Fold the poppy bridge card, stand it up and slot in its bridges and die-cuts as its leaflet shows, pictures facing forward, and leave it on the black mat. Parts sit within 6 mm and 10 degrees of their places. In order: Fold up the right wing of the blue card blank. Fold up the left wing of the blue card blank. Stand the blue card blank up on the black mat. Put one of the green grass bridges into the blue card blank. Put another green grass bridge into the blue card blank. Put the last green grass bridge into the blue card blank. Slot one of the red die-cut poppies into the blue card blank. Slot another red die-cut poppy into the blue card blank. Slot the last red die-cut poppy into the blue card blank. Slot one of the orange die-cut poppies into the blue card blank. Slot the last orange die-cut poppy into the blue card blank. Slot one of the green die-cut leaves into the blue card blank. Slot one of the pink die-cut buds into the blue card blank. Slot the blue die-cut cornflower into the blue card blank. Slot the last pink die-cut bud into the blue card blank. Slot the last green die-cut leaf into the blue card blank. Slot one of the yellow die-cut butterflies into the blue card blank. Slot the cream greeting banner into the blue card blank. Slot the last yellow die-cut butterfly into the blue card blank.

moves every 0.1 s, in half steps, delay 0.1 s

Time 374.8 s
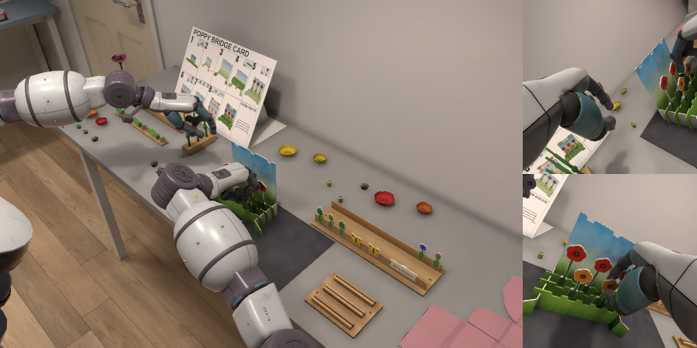C540 R481710478528593523577463552000t524560648i530596654m509555593e502701356 L448693532536593507408537484000t524440649i530404655m508446593e294654497

Ri500499500
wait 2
R500492497
R498482496
R498472496
R496464492e506480505
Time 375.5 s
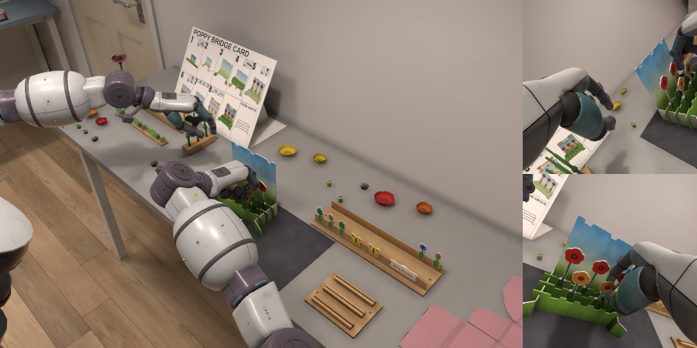C540 R481707477528593523577463552000t524560648i530596655m509555593e502701356 L448693532536593507408537484000t524440649i530404655m508446593e294654497

R490456467501500498500e514478491
R489456442502500494500e522484474
R520476430504498488500e533492442
R561498436504496485500e542496414
